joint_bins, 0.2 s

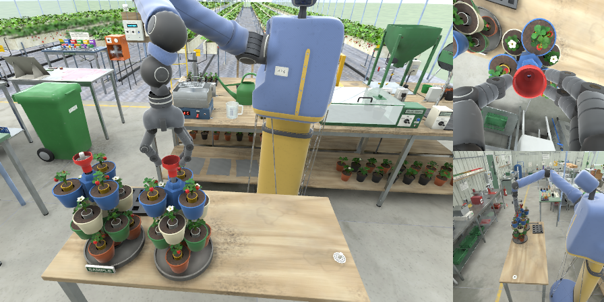R joints 124 34 -127 92 -72 27 23, 839 -281 477, -1 0 -100, -51 86 1, 50, tips 0 -37 176, 15 36 178, -15 36 178. Torso joints 934. Base. Camera 1351 80 895, -79 -28 -54, -33 94 1

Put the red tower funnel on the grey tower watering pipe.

126 128 126 129 131 126 129 58 128 128 128 128 127 127 128 128 128 128 128 128 128
